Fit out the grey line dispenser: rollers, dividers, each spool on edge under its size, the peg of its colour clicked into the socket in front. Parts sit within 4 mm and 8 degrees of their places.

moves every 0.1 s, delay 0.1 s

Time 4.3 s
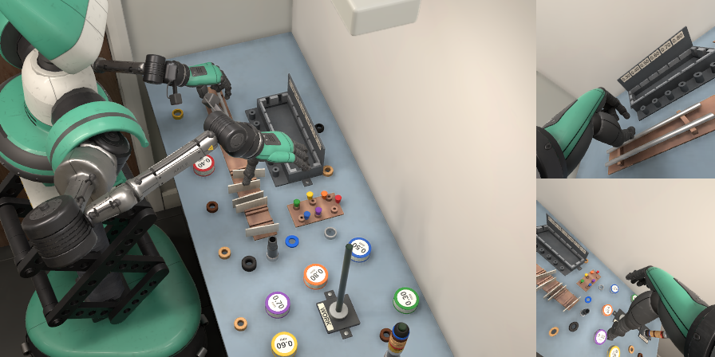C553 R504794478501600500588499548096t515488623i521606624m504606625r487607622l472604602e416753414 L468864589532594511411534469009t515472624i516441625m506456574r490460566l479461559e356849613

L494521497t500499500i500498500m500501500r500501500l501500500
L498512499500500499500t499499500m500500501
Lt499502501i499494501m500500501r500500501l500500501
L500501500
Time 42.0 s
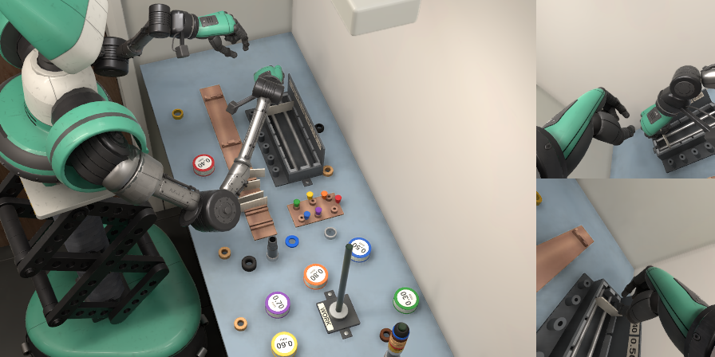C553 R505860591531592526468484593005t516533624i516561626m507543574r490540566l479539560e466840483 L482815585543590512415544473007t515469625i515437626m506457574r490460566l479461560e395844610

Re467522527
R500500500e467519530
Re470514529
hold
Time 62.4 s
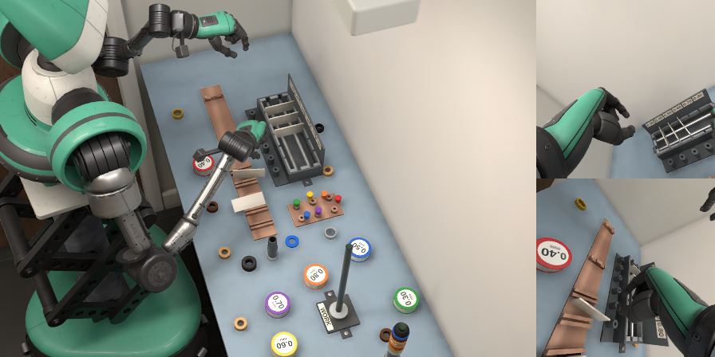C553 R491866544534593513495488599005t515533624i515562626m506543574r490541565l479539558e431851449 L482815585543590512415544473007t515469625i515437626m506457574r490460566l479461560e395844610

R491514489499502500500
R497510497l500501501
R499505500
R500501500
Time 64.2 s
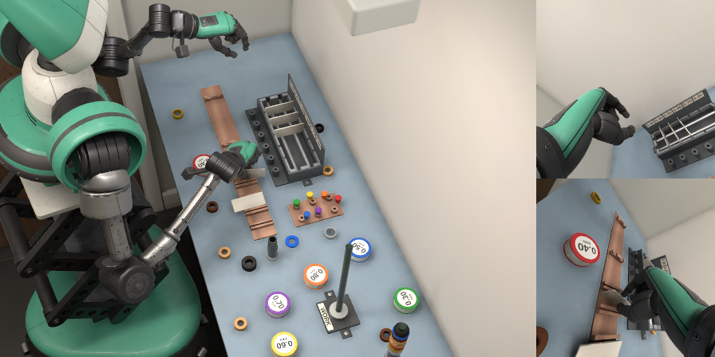C553 R488877540534594511499489599005t515533624i515562626m506543574r490540566l479539560e424850446 L482814585543590512415545473007t515469625i515437626m506457574r490460566l479461560e395844610

Rt500505500i501492500
Rt500505500i501493499
Rt500505500
Rt500502500
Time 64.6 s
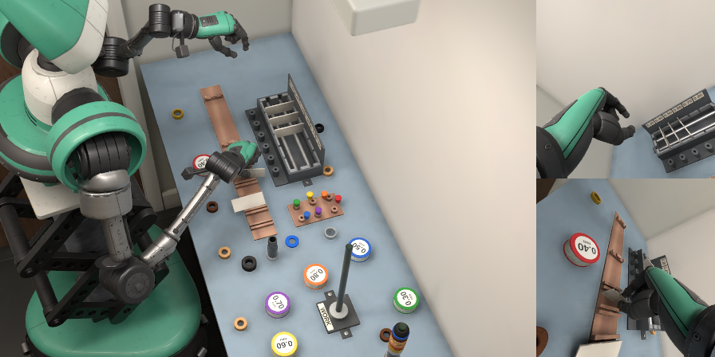C553 R488877540534594511499489599000t515538625i516554626m506543574r490540566l479539560e424850446 L482814585543590512415545473007t515469625i515437626m506457574r490460566l479461560e395844610

Rt500505498i501493498r500500499l500500499
Rt501509496i502489496m500500497r500500497l500500497
Rt501512495i502486495l501500497
R500498500m500500497r500500497
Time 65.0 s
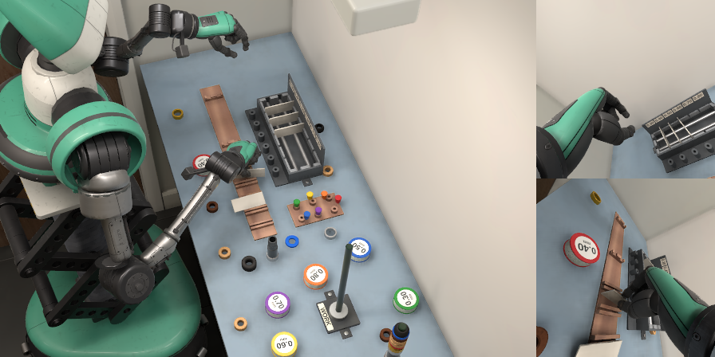C553 R488877540534594511499489599000t515539625i517552626m506543573r490540565l478539559e424850446 L482814585543590512415545473007t515469625i515437626m506457574r490460566l479461560e395844610

R500489500t501512496m500500497r500500497l501501498
R501479500m500500497l501500498
R503470502500499500500t502512496m500500497r500500497l500500498e514501507
R508467507499498500500m500500497r500500497l500500498
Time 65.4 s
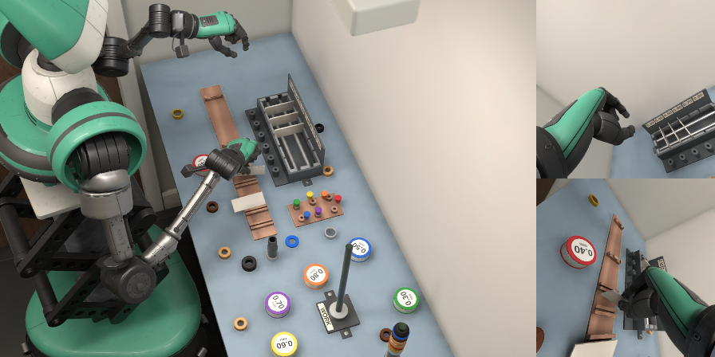C553 R488871540534593511499489599000t515539624i517552626m506543569r490540561l479540555e427850446 L482814585543590512415545473007t515469625i515437626m506457574r490460566l479461560e395844610

R523476518499494500500
R538488528499491500500m500500497r500501497l500501498
R547496533500489501500
R548498534500488501500e547493540
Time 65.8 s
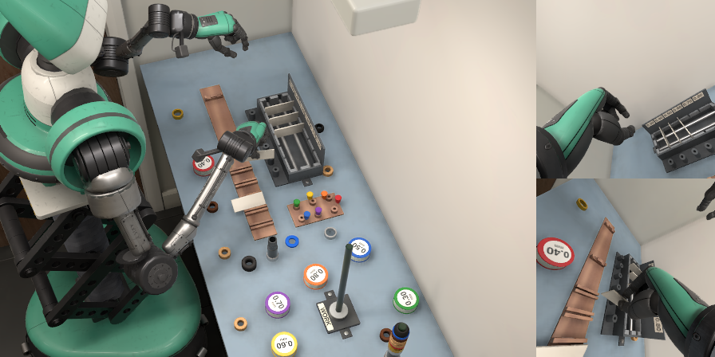C553 R498863548533594512490490599000t515539624i517552626m506543565r490541558l479540553e445850457 L482814585543590512415545473007t515469625i515437626m506457574r490460566l479461560e395844610

R544499532500489500500m500501498r500501499l500501498e539491539
R537501528500491500500
R525506518501494500500
R514511509m500501499r499501499
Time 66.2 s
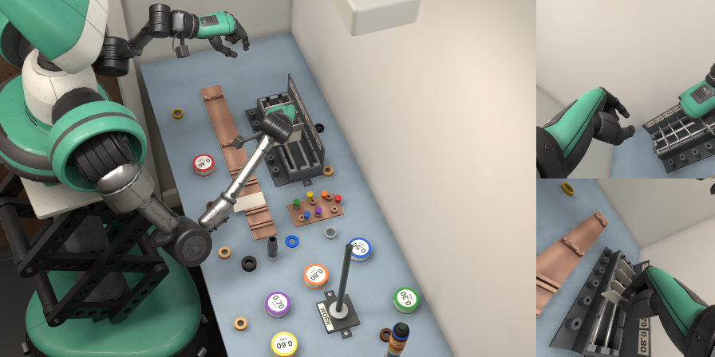C553 R515863560529594516477491597000t515539624i517552626m506544563r490542557l478542551e458846471 L482814585543590512415545473007t515469625i515437626m506457574r490460566l479461560e395844610

R505510503501499499500
R501505501
hold
hold
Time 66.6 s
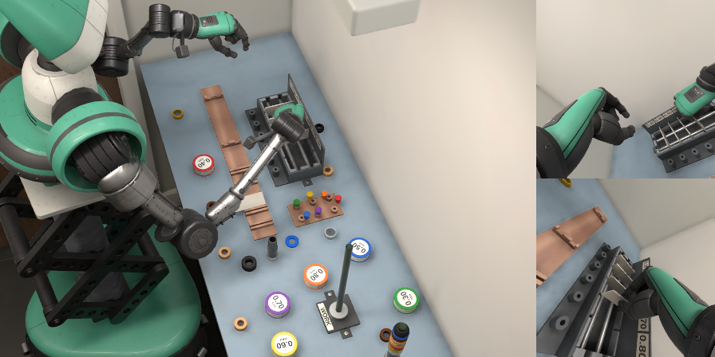C553 R517866562530594518475490596000t515539624i517552626m506545562r490542556l478542551e458846472 L482814585543590512415545473007t515469625i515437626m506457574r490460566l479461560e395844610

hold
R501501501501502500500
R502503501502503501500
R501504501
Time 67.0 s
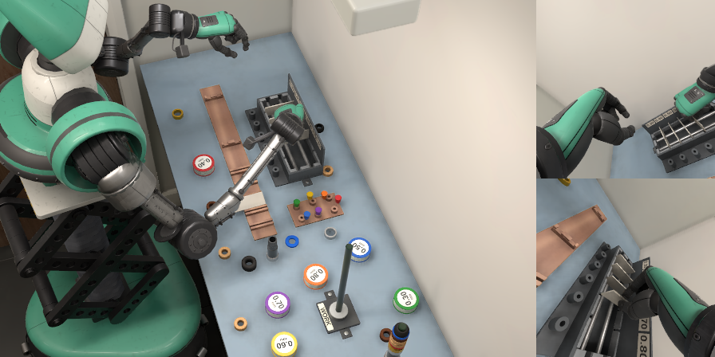C553 R517867562530594518476489596000t515539624i517552626m506545562r490542556l478542551e458846472 L482814585543590512415545473007t515469625i515437626m506457574r490460566l479461560e395844610

R501505500
R500506500
R500508500
R500508500
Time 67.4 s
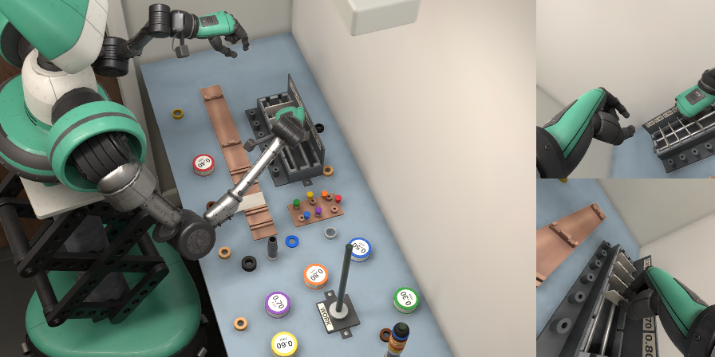C553 R518869562529594519477488597000t515539624i517552626m506545562r490542556l478542551e457847472 L482814585543590512415545473007t515469625i515437626m506457574r490460566l479461560e395844610

R500507500
R500504500
hold
hold
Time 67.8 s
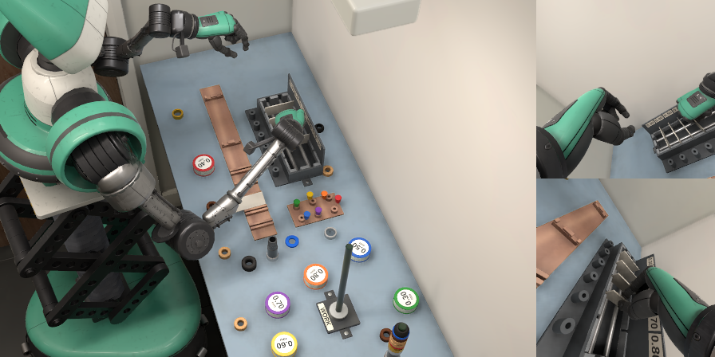C553 R518872562530594519477488597000t515539624i517552626m506545562r490542556l478542551e456847472 L482814585543590512415545473007t515469625i515437626m506457574r490460566l479461560e395844610

R500501500t502509497i502491497
Rt501503499i501497499
Rt500499500i500501500
Rt500499500i499501500
Rt500498500i499502500
R499498500t500498500i499502500
R498491499t500494500i499507500m500500502r500499501l500499501
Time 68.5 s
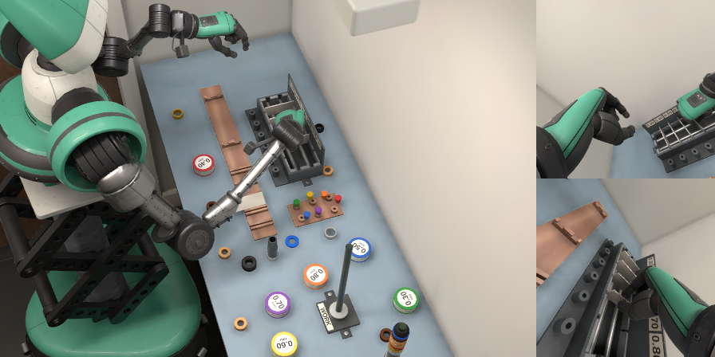C553 R518872562529594519477488597000t515536624i516554626m506545562r490542556l478542551e456847472 L482815585543590512415545473007t515469625i515437626m506457574r490460566l479461560e395844610

R497484499t500494500i499508500r501497503
R495478498t500496500m500499507r500498506l500499504
R492476498t501500500m500498508r500499505l501499503
R492479498t500501500i500501500m500499507l501499506
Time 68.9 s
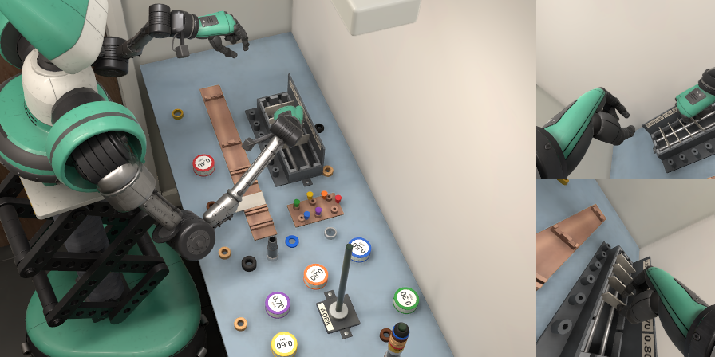C553 R516865561530594519477488597007t515531624i515561626m507544567r490540560l478540553e457846471 L482814585543590512415545473007t515469625i515437626m506457574r490460566l479461560e395844610

R493486498m500501503r500500502
R496493498m500500502r500500502l500499504
Rm500500502r500500502l500500502
Rr500500502
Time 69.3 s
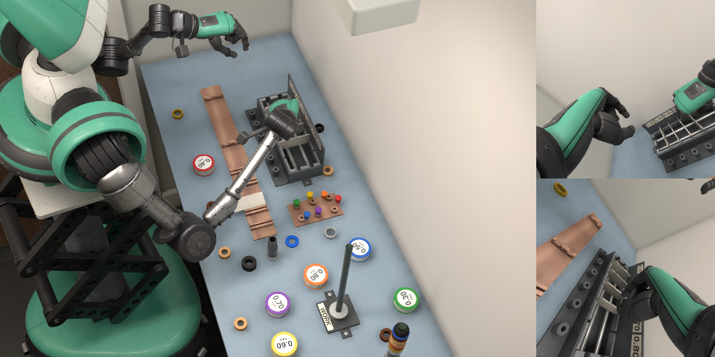C553 R514860561530594519477488597006t515532624i515562626m507544572r490540563l478539558e457846470 L482814585543590512415545473007t515469625i515437626m506457574r490460566l479461560e395844610

Rr500500502l501500501
Rr500500502
hold
B499497500
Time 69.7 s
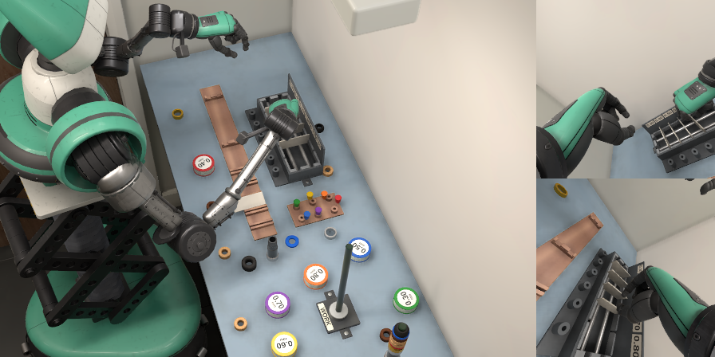C553 R514860561529594519477488597006t515532624i515562626m507544574r490540566l479539560e457846470 L482814585543590512415545473007t515469625i515437626m506457574r490460566l479461560e395844610

B498489499
B496476498
B493464498
B491456497
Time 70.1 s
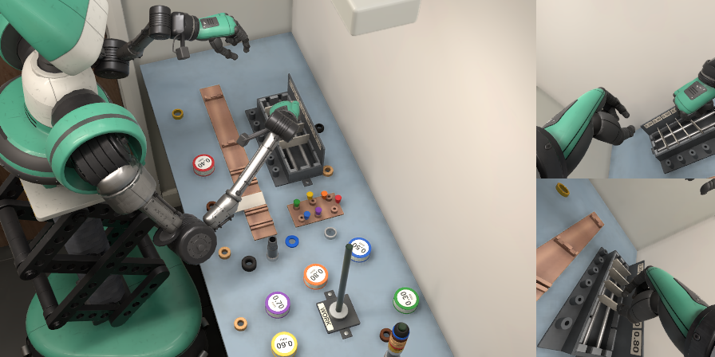C553 R516860556530594518478489597006t515532624i515562626m507544574r490540566l479539560e460846462 L484815580543590512415545473007t515469625i515437626m506457574r490460566l479461560e398844602

B491453497
B491454496
B492459497
B494469498
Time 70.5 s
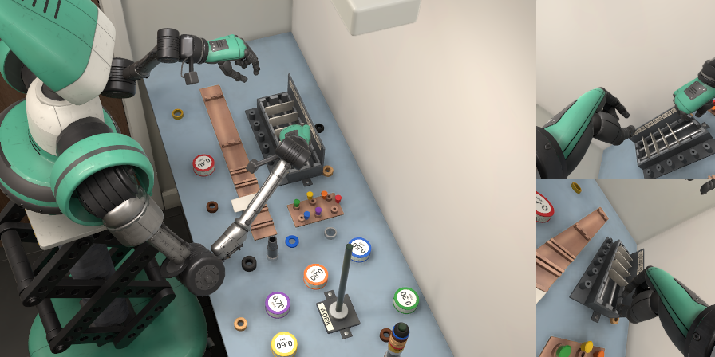C553 R521860537530594519478488597006t515532624i515562626m507544574r490540566l479539560e464846447 L490814562543590512414545474007t515469625i515437626m506457574r490460566l479461560e403844588

R499499502 B497481499
hold
hold
hold
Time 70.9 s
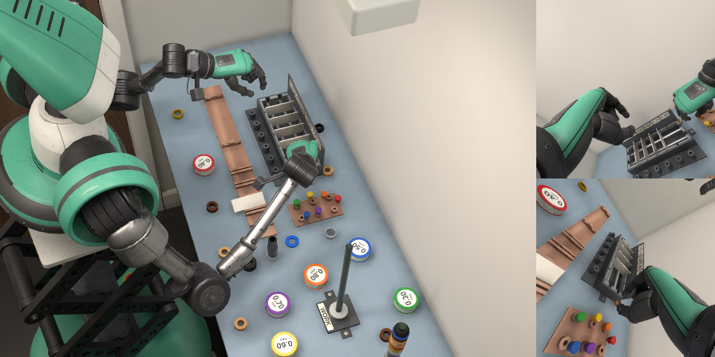C553 R524860528530594519479487597006t515532624i515562626m507544574r490540566l479539560e466846438 L493814552543590512414544474007t515469625i515437626m506457574r490460566l479461560e406844579

hold
hold
hold
hold
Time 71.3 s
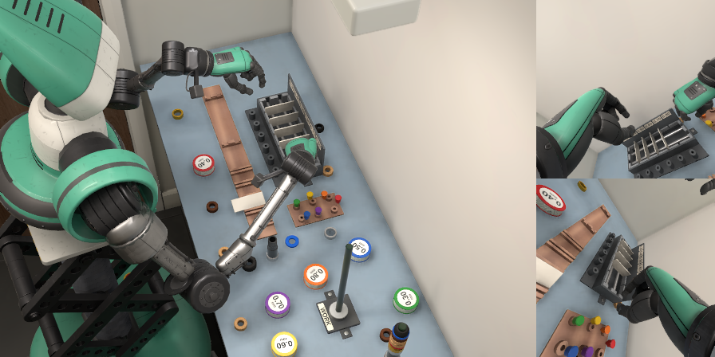C553 R524860528530594518479488597006t515532624i515562626m507544574r490540566l479539560e466846438 L493814553543590512414545474007t515469625i515437626m506457574r490460566l479461560e406844579

hold
R499498498 L499508496499500501500t500501500i500499500
R498497495 L499517489497500503500t500507500i500493500
R497496492 L498528482495500506500t500513500i500488500
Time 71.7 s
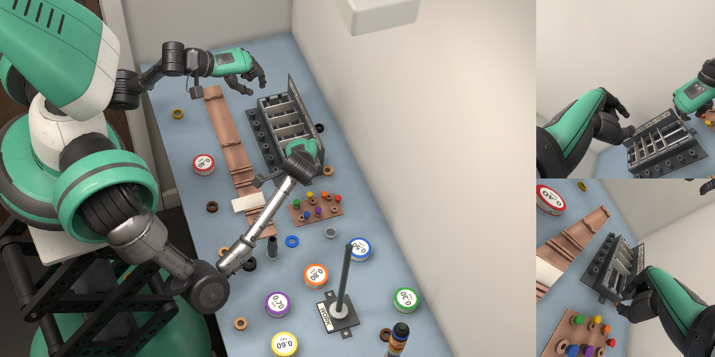C553 R524860528530594518479488597006t515532624i515562626m507544574r490540566l479539560e466846438 L493817552542590511414543474008t515470625i515437626m506457574r490460566l479461560e405845578

R497494490 L498536477494500508500t500517500i500483500
R496493488 L497542474493501509500t500518500i500482500
R495492487 L497545473493501509500t500518500i500482500
R495492485 L497546472492501509500t500518500i500482500e489507494
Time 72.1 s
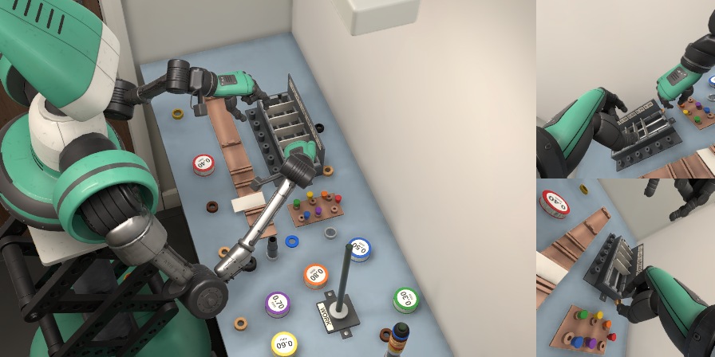C553 R523858525530594518479488597006t515532624i515562626m507544574r490540566l479539560e465846435 L492829544534594504410533471032t515486625i515420626m506457574r490460566l479461560e402848574

R495490483 L497547471492500509500t500515500i500487500e492503500
R494490482 L497547472492500509500t500512499i500490499e492504496
R494490482 L497547472492500509500i500495499e492507490
R494491483 L497546471492501509500e496503496
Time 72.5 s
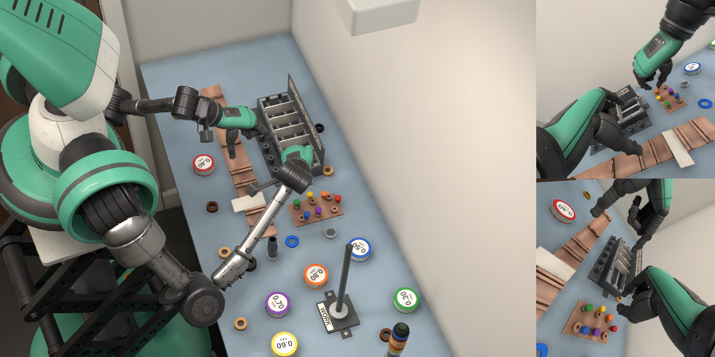C553 R520854517530594518479488597006t515532624i515562626m507544574r490540566l479539560e463845428 L490851531520598492407517468063t515507624i515400625m506457574r490460566l479461560e397851570

R495492485 L497545472492501509500e497502497
R496493488 L498541477493500507500e496503494
R496494489 L498537482495500506500
R497494491 L499528490497500503500
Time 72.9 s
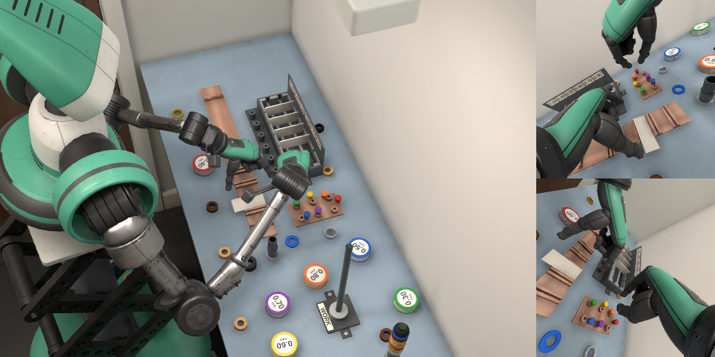C553 R519851512530594518479488597006t515532624i515562626m507544574r490540566l479539560e462845425 L489867521510598483405504468066t515509624i515398625m506457574r490460566l479461560e396852569

R498495493 L499519495
R498497495 L500510499
R499498496 L500504500500500500500
R499499497
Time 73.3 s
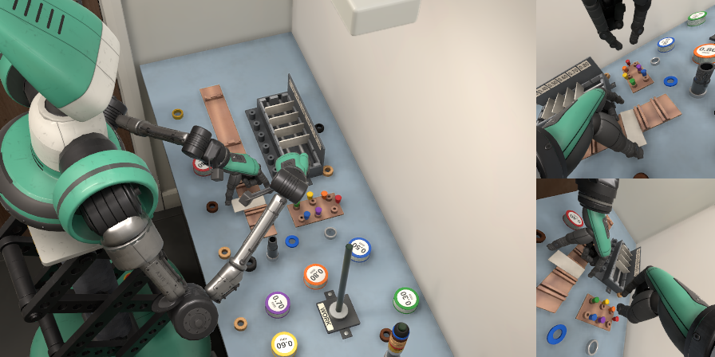C553 R518849509530594518479488597006t515532624i515562626m507544574r490540566l479539560e462844423 L488875518507598480405500468066t515509624i515398625m506457574r490460566l479461560e394853567

hold
hold
hold
L498502501500501501500
L497506501
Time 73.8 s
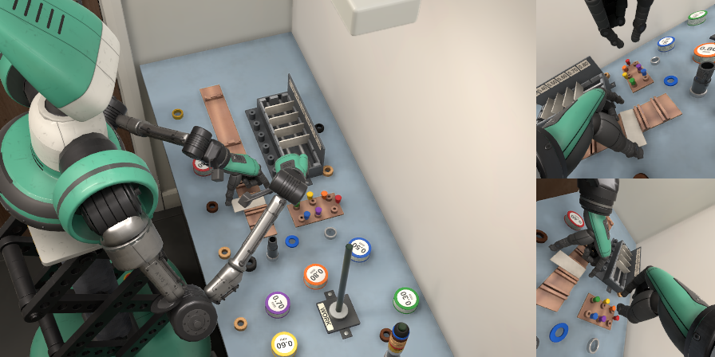C553 R518849508530594518479488597006t515532624i515562626m507544574r490540566l479539560e461844422 L489876518507598480405500468066t515509624i515398625m506457574r490460566l479461560e394853567

L498510501
L499512501
L500511501
L500509500
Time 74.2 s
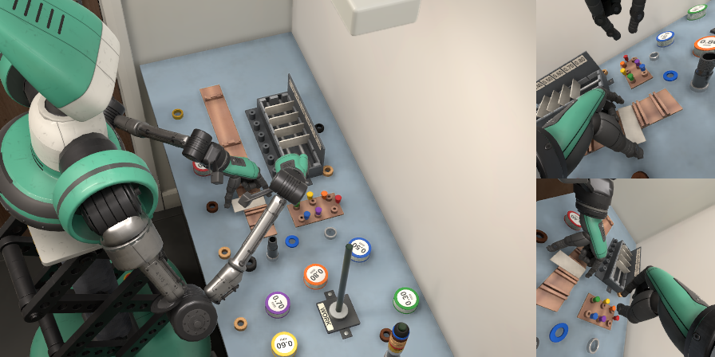C553 R518849508530594518479488597006t515532624i515562626m507544574r490540566l479539560e461844422 L488880518506598480405499469066t515509624i515398625m506457574r490460566l479461560e392854567

hold
hold
L500500500
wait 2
Lt500493501i500507501
hold
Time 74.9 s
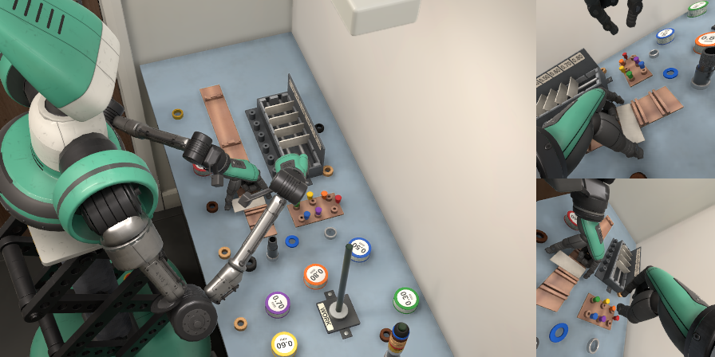C553 R518849508530594518479488597006t515532624i515562626m507544574r490540566l479539560e461844422 L488882518506598480405499469066t515509624i515398625m506457574r490460566l479461560e392854567

Lt500494500i500506500
Lt500497500i500504500
Lt500501500i499500500
Lt500495501i500505501m500500499r500500499l500500499
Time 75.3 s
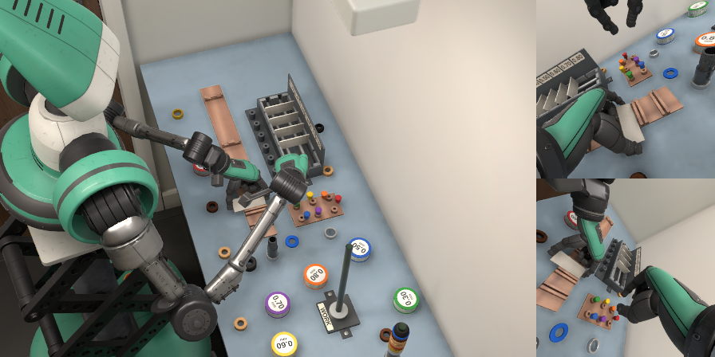C553 R518849508530594518479488597006t515532624i515562626m507544574r490540566l479539560e461844422 L488882518506598480405499469056t515502624i515405625m506457574r490460566l479461560e392854567

Lt500489502i500511502m500500497r500500497l500500497
Lt500484501i501515501
Lm500500497r500500497
Lm500500497r500500497l501500498
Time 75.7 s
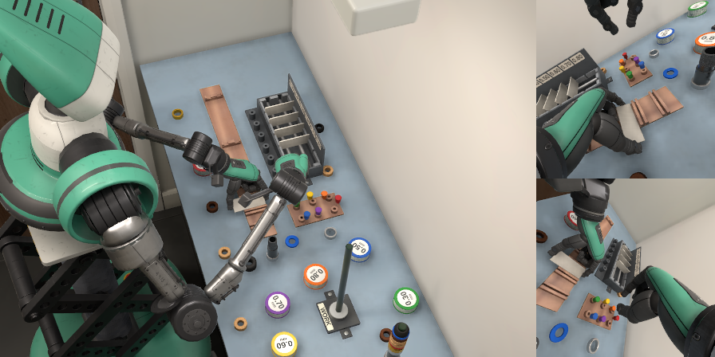C553 R518849508530594518479488597006t515532624i515562626m507544574r490540566l479539560e461844422 L488882518506598480405499469054t515501625i515407626m506457571r490460564l479461557e392854567

Lm500500497l501499498
Lm500500497r500500497l501499498
Lt501487501m500500497r500500497l500500498
R500499501t500498500i500502500 L500498500
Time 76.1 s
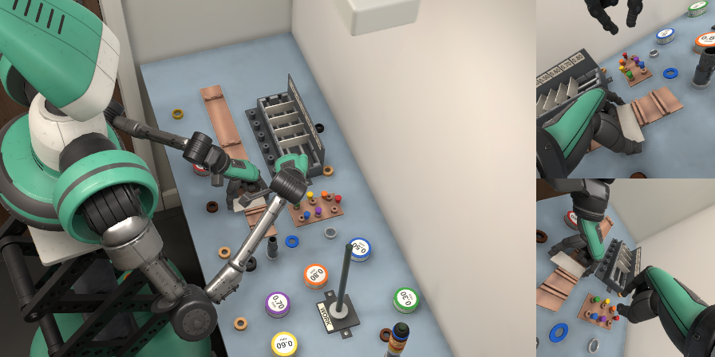C553 R518849508530594518479488597006t515532624i515562626m507544574r490540566l479539560e461844422 L488882518506598480405499469054t515501625i515407626m506457567r490460560l479460554e392854567

R498496504501500500500 L500490500m500500497r500499497l500500498
R497493508503500501500 L500480500
R495490513505501501500 L500470501
R494488516507501501500 L501466504498500499500m500499498r499499499l500499499
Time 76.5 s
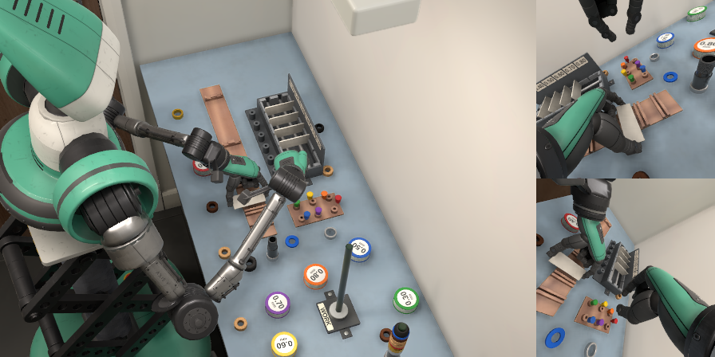C553 R517847510529593521479485597009t515530624i516563626m507544574r490540566l479539560e462844423 L488877518506598480405499469054t515501625i515407626m507457564r491459557l479460553e393854567

R492484521509501501500 L503467514492501498500
R491481524510501502500 L504471524486501497500e492496519
R490479526510501502500 L506474530482502496500r500498499l500499499
R490479527511501502500 L507476531481502495500
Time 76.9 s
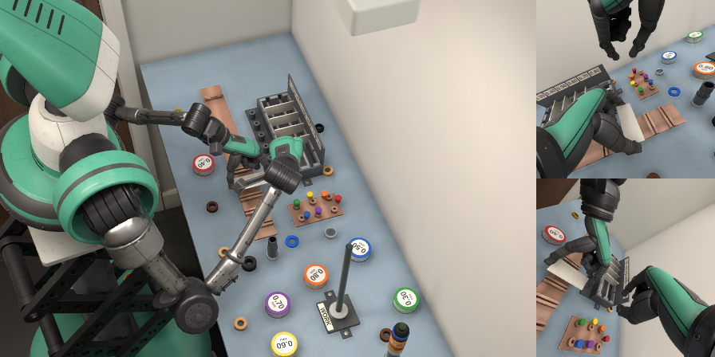C553 R514841519527591531481473594009t515530624i516563626m507544574r490540566l479539560e461846428 L489864524509594468405499470054t515501625i515407626m506456563r490459557l478459552e393853570

R489479527511501502500e497508520 L507477532481501495500
R490479527511501501500 L507477532481501494500
R490479527511501501500 L507476532481501494500
R490479527511501502500 L507477532480501495500
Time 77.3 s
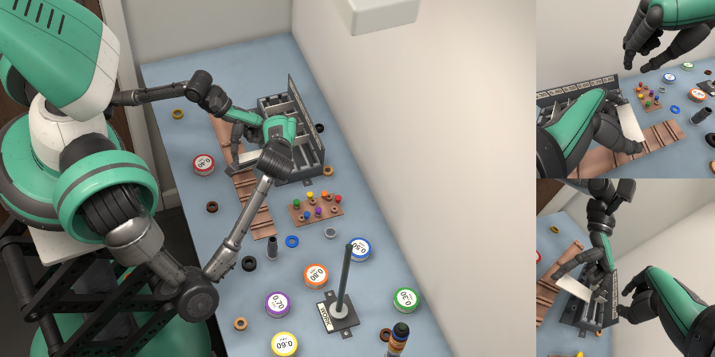C553 R509832530526586544483459590009t515530624i516563626m507544574r490540566l479539560e461849435 L492854536515581444404498472054t515501625i515407626m506456563r490457556l478458551e388851578

R489480527511501502500 L507477531480501495500
R490480526511501502500 L507477530481501495500
R490480527512501502500 L507477531481501495500
R490479527512501502500 L507477531481502495500
